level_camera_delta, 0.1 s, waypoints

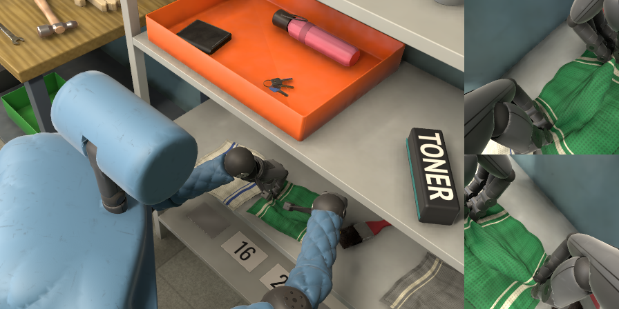R 251 1068 776, 1 100 2, 41 -2 91, 0, tips 16 38 124, 24 50 125, 6 49 125, -13 48 121. L 126 1068 867, 2 100 2, -75 3 -67, 0, tips 17 -37 124, 24 -51 125, 6 -48 125, -13 -47 121. Camera 1087, 1 73 69, 100 -2 0

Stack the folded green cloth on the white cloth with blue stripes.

R500474499512500494500t505537481i498478489m500489494r500500500 L499475500509500490501t505464481i498522489m500511494r500500500
